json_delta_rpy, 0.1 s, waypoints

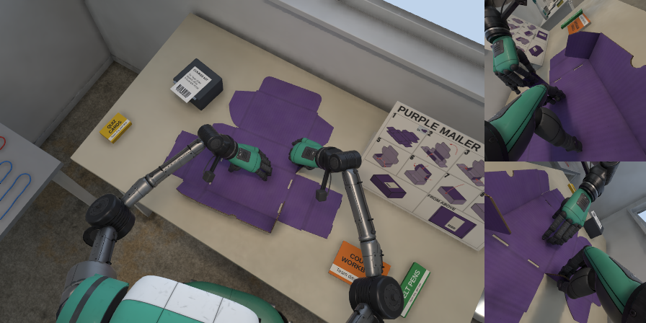R 607 -127 56, 21 -4 -98, 17 98 0, 4, tips 15 33 124, 21 52 126, 4 53 125, -12 53 122, -28 90 109. L 546 21 15, 2 -2 -100, -5 100 -2, 95, tips 15 9 124, 21 -101 125, 4 -102 124, -12 -101 122, -28 -101 104. Base. Camera 149 -84 1197, 34 11 -93, 27 -96 -1

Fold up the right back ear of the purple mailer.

{"right": {"position": {"x": 2.3, "y": 0.1, "z": -1.9}, "rotation": {"roll": 0.0, "pitch": 0.4, "yaw": 0.0}, "grip": 0.00, "thumb": {"thumb_x": 0.0, "thumb_y": 4.0, "thumb_z": 0.0}, "index": {"index_x": -0.1, "index_y": -1.5, "index_z": -0.2}, "middle": {"middle_x": 0.0, "middle_y": -3.0, "middle_z": 0.0}, "ring": {"ring_x": 0.0, "ring_y": -1.9, "ring_z": -0.1}, "little": {"little_x": 0.2, "little_y": 0.2, "little_z": 0.1}}, "left": {"position": {"x": -1.4, "y": 3.9, "z": -19.4}, "rotation": {"roll": 0.9, "pitch": 1.0, "yaw": 0.4}, "grip": 0.83, "thumb": {"thumb_x": 3.0, "thumb_y": -8.9, "thumb_z": 1.8}, "index": {"index_x": 0.2, "index_y": 0.4, "index_z": 0.2}, "middle": {"middle_x": 0.0, "middle_y": 7.0, "middle_z": 3.0}, "ring": {"ring_x": 0.0, "ring_y": -0.2, "ring_z": 0.0}, "little": {"little_x": 0.0, "little_y": -0.2, "little_z": 0.2}}, "base": {"forward": 0.0, "left": -0.5, "turn_left": 0.0}}
